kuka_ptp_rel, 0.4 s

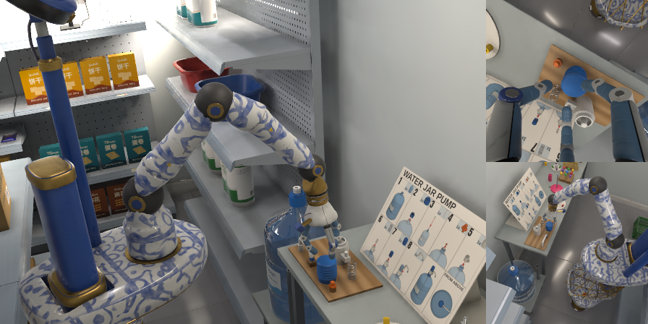R joints 47 36 17 106 -25 36 -83, 453 -285 111, 5 -13 -99, 36 93 -10, 52, tips 0 -34 147, 30 17 146, -30 17 146. Torso joints 577. Camera -461 -1278 1001, 51 76 -41, 80 -59 -9

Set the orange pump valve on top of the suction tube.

PTP_REL {A1 5.93, A2 7.27, A3 0.46, A4 -8.05, A5 5.30, A6 5.85, A7 -3.29}
GRIP(52.5)
